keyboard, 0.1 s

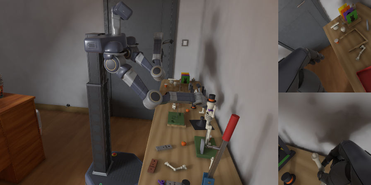R 474 560 1249, -2 64 76, 100 0 2, 1, tips 15 34 124, 16 58 125, 6 43 71, -10 40 63, -21 39 57. L 186 318 1593, 5 100 -6, -12 -6 -99, 96, tips 15 12 123, 21 -106 124, 4 -106 125, -13 -107 122, -28 -104 102. Base. Camera 648, 0 35 94, 100 -1 0

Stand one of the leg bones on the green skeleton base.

R> a13 r8 s6 x1 middle 0 0 -1 little 0 1 -2
